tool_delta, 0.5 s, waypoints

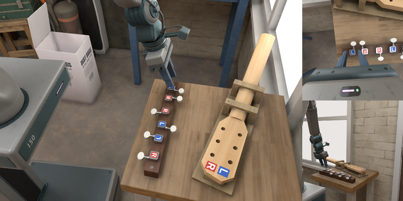R 44 506 561, 34 94 -8, -23 0 -97, 34. Camera 588, -2 73 68, 100 3 0

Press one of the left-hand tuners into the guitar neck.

R487498532500500500500
